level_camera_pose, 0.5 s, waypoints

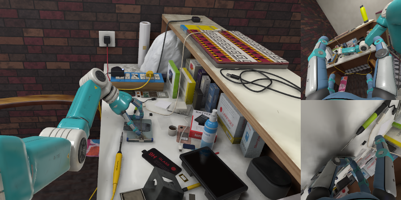R -6 501 725, 72 68 12, 70 -71 -10, 0, tips 0 -5 121, 76 0 122, 0 5 122, -79 0 120. L -565 201 393, 97 7 22, 23 -31 -92, 126, tips 0 73 123, 73 0 123, 0 -73 123, -73 0 123. Camera 528, 3 51 86, 100 -7 0
R498625431572568512570429490000t500500500i500500500m500500500r500500500 L359550348597507522523469408126t500500500i500500500m500500500r500500500

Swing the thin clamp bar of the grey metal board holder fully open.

R497626432572569504569428496000t500522482m500468467r505500503
